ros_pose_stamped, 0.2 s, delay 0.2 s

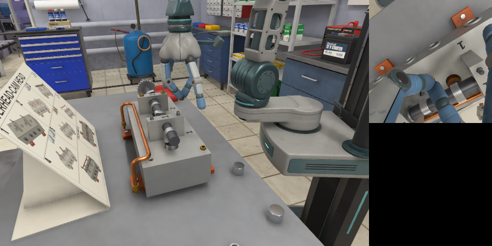R 446 136 191, 0 0 -100, 82 58 1, 0, tips 0 -6 156, 97 0 156, 0 7 157, -97 0 156. Base. Camera 386 738 413, 8 -88 -47, -100 -8 -3
pose: {position: {x: 0.4457, y: 0.1359, z: 0.1905}, orientation: {x: 0.461, y: 0.887, z: 0.003, w: 0.001}}
gripper: {position: 0.0000}
thumb: {thumb_x: 0.0000, thumb_y: -0.0061, thumb_z: 0.1563}
index: {index_x: 0.0975, index_y: 0.0000, index_z: 0.1561}
middle: {middle_x: 0.0000, middle_y: 0.0067, middle_z: 0.1571}
ring: {ring_x: -0.0973, ring_y: 0.0000, ring_z: 0.1562}
base: {forward: 0.0000, left: 0.0000, turn_left: 0.000}

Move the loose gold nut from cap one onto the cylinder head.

pose: {position: {x: 0.4462, y: 0.1310, z: 0.1357}, orientation: {x: 0.553, y: 0.833, z: 0.002, w: 0.000}}
gripper: {position: 0.0002}
thumb: {thumb_x: 0.0000, thumb_y: 0.0251, thumb_z: 0.1309}
index: {index_x: 0.0974, index_y: 0.0000, index_z: 0.1562}
middle: {middle_x: 0.0000, middle_y: -0.0380, middle_z: 0.1132}
ring: {ring_x: -0.0971, ring_y: 0.0000, ring_z: 0.1563}
base: {forward: 0.0001, left: 0.0000, turn_left: 0.000}
